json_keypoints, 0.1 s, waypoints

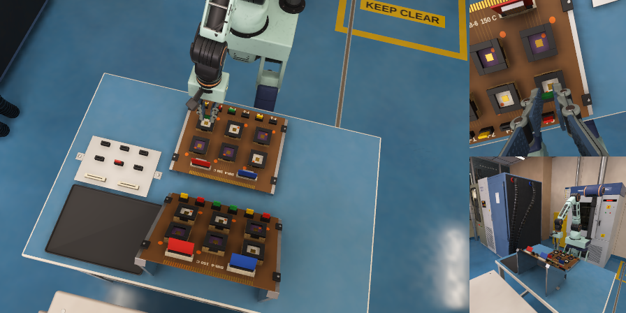R 388 -36 950, 2 -1 -100, 0 -100 1, 18. Base. Camera 925 97 1918, -40 -2 -91, -22 97 7
{"arm": {"points": [385.7, -34.6, 1070.5, 387.7, -16.8, 950.3, 387.7, -54.6, 950.7]}, "base": [0.0, 0.0, 0.000]}

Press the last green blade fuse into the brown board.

{"arm": {"points": [327.5, 55.4, 1062.1, 329.8, 70.5, 942.2, 329.8, 41.5, 942.0]}, "base": [0.1, -0.1, -0.001]}
